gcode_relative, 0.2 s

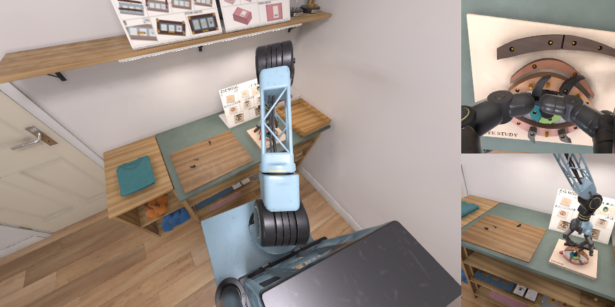R 706 -371 74, -1 1 -100, 17 -99 -1, 5, tips 0 -16 158, 30 105 172, 0 11 160, -30 94 177. Camera 9 175 904, 55 -21 -81, -36 -93 0

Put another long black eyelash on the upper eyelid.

G91 G1 X3.1 Y-10.3 Z-5.3 A0.0 B0.0 C0.0 S0.0
